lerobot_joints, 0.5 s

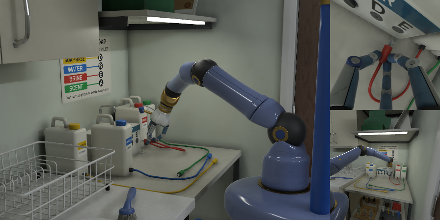R joints 9 57 -39 66 60 54 28, 685 -284 951, 44 2 -90, 3 -100 0, 10, tips 0 -17 149, 8 9 147, -6 9 146. Torso joints 548. Camera -163 1237 1389, 45 -88 -17, -89 -45 -1
{"j1.pos": 9.3, "j2.pos": 57.0, "j3.pos": -39.5, "j4.pos": 65.9, "j5.pos": 59.5, "j6.pos": 53.6, "j7.pos": 28.4, "grip.pos": 7, "thumb_x.pos": 0.0, "thumb_y.pos": -16.7, "thumb_z.pos": 149.2, "index_x.pos": 7.5, "index_y.pos": 9.4, "index_z.pos": 147.0, "middle_x.pos": -6.0, "middle_y.pos": 9.0, "middle_z.pos": 146.3, "t1.pos": 548.4}

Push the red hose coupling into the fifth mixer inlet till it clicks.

{"j1.pos": 9.5, "j2.pos": 58.0, "j3.pos": -39.3, "j4.pos": 64.0, "j5.pos": 59.5, "j6.pos": 53.8, "j7.pos": 29.1, "grip.pos": 9, "thumb_x.pos": 0.0, "thumb_y.pos": 15.3, "thumb_z.pos": 129.2, "index_x.pos": -4.4, "index_y.pos": -13.6, "index_z.pos": 134.1, "middle_x.pos": 0.8, "middle_y.pos": -12.1, "middle_z.pos": 136.3, "t1.pos": 548.3}
